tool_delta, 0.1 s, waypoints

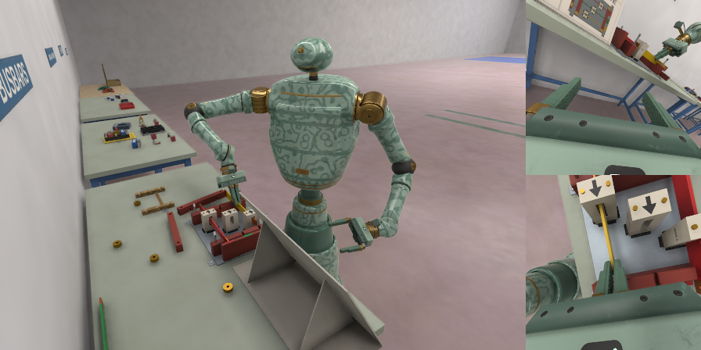R -119 611 1029, 23 89 -39, -86 0 -51, 5. L 273 706 908, -98 7 -18, -19 -33 93, 110. Base. Camera 1532, -1 43 90, 100 2 0

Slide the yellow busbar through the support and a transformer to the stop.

R503500502500501500495 L500501500 B499500499
